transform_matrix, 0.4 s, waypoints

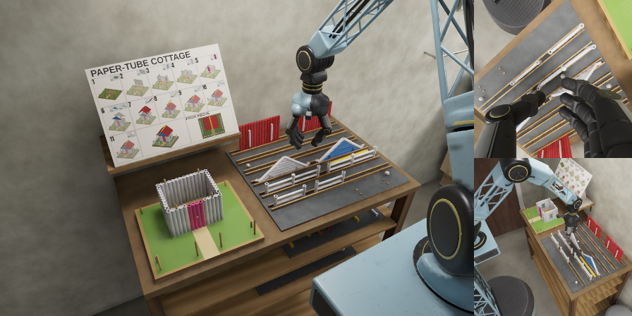R 668 -145 191, -5 3 -100, 70 71 -2, 25, tips 0 -26 176, 30 23 178, 0 23 178, -30 23 178. Base. Camera -77 489 870, 70 -35 -62, -47 -88 -3
matrix: -0.708 0.704 -0.049 0.668 0.704 0.710 0.025 -0.145 0.052 -0.016 -0.999 0.191; gripper: 0.025; thumb: 0.000 -0.026 0.176; index: 0.030 0.023 0.178; middle: 0.000 0.023 0.178; ring: -0.030 0.023 0.178
base: 0.000 0.000 0.000

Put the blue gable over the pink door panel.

matrix: -0.325 0.945 -0.027 0.690 0.945 0.326 0.010 -0.258 0.018 -0.022 -1.000 0.157; thumb: 0.000 -0.026 0.175; index: 0.030 0.024 0.178; middle: 0.000 0.022 0.178; ring: -0.030 0.024 0.178
